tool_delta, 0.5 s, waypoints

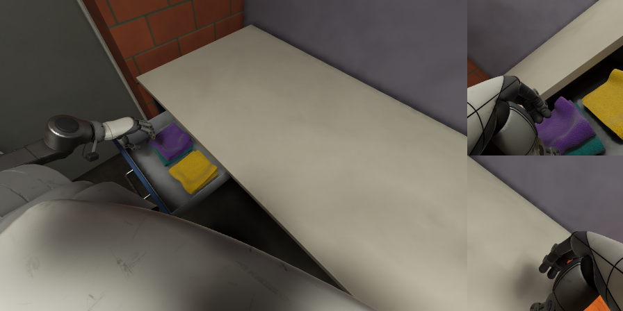R 671 428 -27, 0 100 0, 76 0 65, 46, tips 14 20 134, 25 82 135, 6 82 135, -11 82 131. L -328 584 425, 19 97 17, -72 25 -65, 44, tips 14 -21 134, 25 -80 135, 6 -82 135, -11 -82 131. Base. Head 25 58. Camera 1431, 0 85 53, 100 0 0

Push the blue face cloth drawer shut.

R500500500500500500499t500501500i500500500m500500500r500500500 L529587475518500500489t500495500i500505500m500505499r500505500 B500500500 E500500
